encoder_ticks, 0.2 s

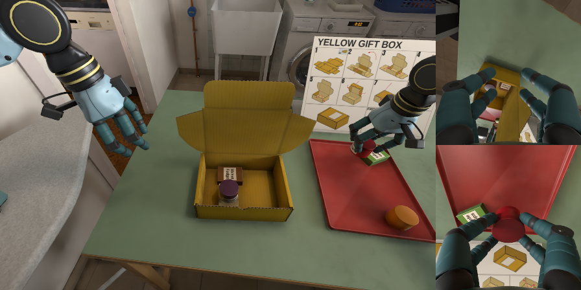R joints 82 69 -73 95 84 -91 -65, 514 -377 104, 16 0 -99, 0 100 0, 30, tips 19 -23 130, 19 24 130, -19 23 130, -19 -23 130. L joints 118 61 -98 114 118 -88 -106, 413 183 200, 1 -26 -97, 94 33 -8, 35, tips 19 26 131, 19 -25 131, -19 -25 131, -19 25 131. Torso joints 593. Base. Head 2 47. Camera 133 2 493, 68 3 -73, 4 -100 0
2979,2831,1221,3130,3005,1007,1312,30,19,-23,130,19,24,130,-19,23,130,-19,-23,130,3391,2746,937,3343,3388,1050,840,35,19,26,131,19,-25,131,-19,-25,131,-19,25,131,593,0,0,2048,2073,2583

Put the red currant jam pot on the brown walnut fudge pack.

2991,2866,1214,3255,3022,997,1404,15,19,-15,128,19,9,126,-19,10,126,-19,-10,126,3390,2749,936,3346,3386,1052,840,35,19,26,131,19,-26,131,-19,-26,131,-19,26,131,595,0,0,2048,2073,2583
